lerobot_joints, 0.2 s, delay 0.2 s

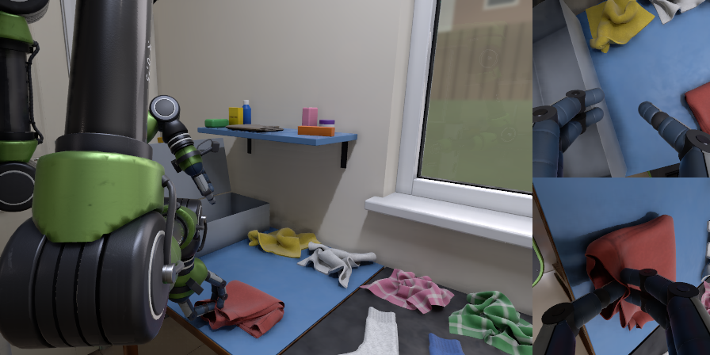R joints -45 -31 115 4 -83 49, 287 -88 41, 61 0 -79, 79 -10 61, 0, tips 0 -4 140, 12 7 144, -12 7 144. L joints -14 -12 132 32 -101 77, 428 91 226, 50 0 -86, -43 -87 -25, 36, tips 0 27 145, 12 -26 147, -12 -26 147. Torso joints 713. Base. Camera -126 -588 467, 74 64 -22, 65 -76 1
{"right_j1.pos": -45.0, "right_j2.pos": -30.5, "right_j3.pos": 114.8, "right_j4.pos": 4.2, "right_j5.pos": -83.4, "right_j6.pos": 49.0, "right_grip.pos": 0, "right_thumb_x.pos": 0.0, "right_thumb_y.pos": -4.3, "right_thumb_z.pos": 140.5, "right_index_x.pos": 11.5, "right_index_y.pos": 7.4, "right_index_z.pos": 144.0, "right_middle_x.pos": -11.5, "right_middle_y.pos": 7.5, "right_middle_z.pos": 144.0, "left_j1.pos": -14.3, "left_j2.pos": -12.2, "left_j3.pos": 131.8, "left_j4.pos": 31.7, "left_j5.pos": -101.1, "left_j6.pos": 76.6, "left_grip.pos": 29, "left_thumb_x.pos": 0.0, "left_thumb_y.pos": 27.1, "left_thumb_z.pos": 145.4, "left_index_x.pos": 11.5, "left_index_y.pos": -26.3, "left_index_z.pos": 146.6, "left_middle_x.pos": -11.5, "left_middle_y.pos": -26.1, "left_middle_z.pos": 146.6, "t1.pos": 713.0, "forward.pos": 0.0, "left.pos": 0.0, "turn_left.pos": 0.0}

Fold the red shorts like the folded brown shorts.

{"right_j1.pos": -45.3, "right_j2.pos": -30.8, "right_j3.pos": 114.6, "right_j4.pos": 4.5, "right_j5.pos": -82.5, "right_j6.pos": 49.4, "right_grip.pos": 0, "right_thumb_x.pos": 0.0, "right_thumb_y.pos": 7.2, "right_thumb_z.pos": 134.5, "right_index_x.pos": 11.5, "right_index_y.pos": -3.6, "right_index_z.pos": 139.0, "right_middle_x.pos": -11.5, "right_middle_y.pos": -3.5, "right_middle_z.pos": 139.0, "left_j1.pos": -14.3, "left_j2.pos": -12.2, "left_j3.pos": 131.8, "left_j4.pos": 31.7, "left_j5.pos": -101.1, "left_j6.pos": 76.6, "left_grip.pos": 29, "left_thumb_x.pos": 0.0, "left_thumb_y.pos": 27.8, "left_thumb_z.pos": 145.4, "left_index_x.pos": 11.5, "left_index_y.pos": -26.8, "left_index_z.pos": 146.6, "left_middle_x.pos": -11.5, "left_middle_y.pos": -26.6, "left_middle_z.pos": 146.7, "t1.pos": 713.0, "forward.pos": -0.1, "left.pos": 0.0, "turn_left.pos": 0.0}
